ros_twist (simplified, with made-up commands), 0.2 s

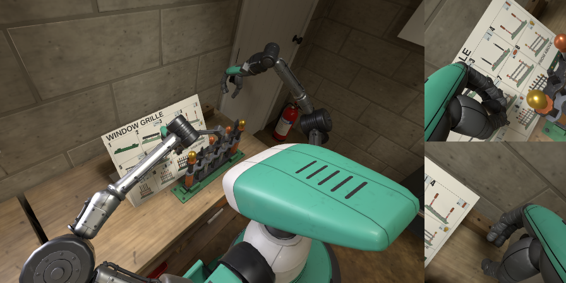R 523 -318 327, 0 2 -100, 100 1 0, 25, tips 15 27 125, 23 67 125, 6 67 125, -10 40 66, -22 39 60. L 466 -12 256, 5 -1 -100, -85 52 -5, 6, tips 15 -35 124, 24 -54 125, 7 -57 125, -9 -41 58, -20 -38 57. Base. Camera 98 321 815, 41 -57 -71, -71 -69 15

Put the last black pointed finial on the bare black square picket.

right_twist: {linear: {x: 0.000, y: 0.000, z: 0.000}, angular: {x: 0.00, y: 0.00, z: 0.00}}
right_gripper: {position: 0.025}
right_thumb: {thumb_x: 0.000, thumb_y: 0.000, thumb_z: 0.000}
right_index: {index_x: 0.000, index_y: 0.000, index_z: 0.000}
right_middle: {middle_x: 0.000, middle_y: 0.000, middle_z: 0.000}
right_ring: {ring_x: 0.000, ring_y: 0.000, ring_z: 0.000}
right_little: {little_x: 0.000, little_y: 0.000, little_z: 0.000}
left_twist: {linear: {x: -0.065, y: -0.208, z: 0.078}, angular: {x: 0.01, y: -0.03, z: 0.05}}
left_gripper: {position: 0.000}
left_thumb: {thumb_x: 0.000, thumb_y: 0.000, thumb_z: 0.000}
left_index: {index_x: 0.000, index_y: 0.000, index_z: 0.000}
left_middle: {middle_x: 0.000, middle_y: 0.000, middle_z: 0.000}
left_ring: {ring_x: 0.000, ring_y: 0.000, ring_z: 0.000}
left_little: {little_x: 0.000, little_y: 0.000, little_z: 0.000}
cmd_vel: {linear: {x: 0.000, y: 0.000}, angular: {z: 0.00}}
